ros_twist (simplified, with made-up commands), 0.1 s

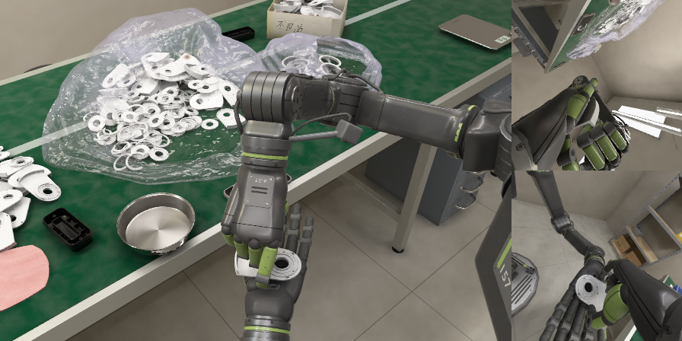R 409 -47 201, -2 0 -100, 9 100 0, 35, tips 15 13 113, 16 81 113, 6 45 63, -10 43 56, -22 41 51. L 424 -81 258, 11 -47 88, 15 88 45, 28, tips 56 -103 75, 26 -141 100, 5 -153 102, -17 -144 97, -40 -123 85. Camera 381 359 725, 8 -75 -66, -99 -11 0

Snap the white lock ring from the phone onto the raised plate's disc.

right_twist: {linear: {x: -0.001, y: -0.008, z: 0.007}, angular: {x: 0.00, y: 0.00, z: 0.00}}
right_gripper: {position: 0.037}
right_thumb: {thumb_x: 0.000, thumb_y: 0.000, thumb_z: 0.000}
right_index: {index_x: -0.010, index_y: 0.005, index_z: 0.000}
right_middle: {middle_x: 0.000, middle_y: 0.000, middle_z: 0.040}
right_ring: {ring_x: 0.010, ring_y: -0.020, ring_z: 0.010}
right_little: {little_x: 0.003, little_y: -0.022, little_z: 0.025}
left_twist: {linear: {x: 0.000, y: 0.000, z: 0.000}, angular: {x: 0.00, y: 0.00, z: 0.00}}
left_gripper: {position: 0.028}
left_thumb: {thumb_x: 0.018, thumb_y: 0.005, thumb_z: -0.001}
left_index: {index_x: 0.000, index_y: 0.000, index_z: 0.000}
left_middle: {middle_x: 0.000, middle_y: 0.000, middle_z: 0.000}
left_ring: {ring_x: 0.000, ring_y: 0.000, ring_z: 0.000}
left_little: {little_x: 0.000, little_y: 0.000, little_z: 0.000}
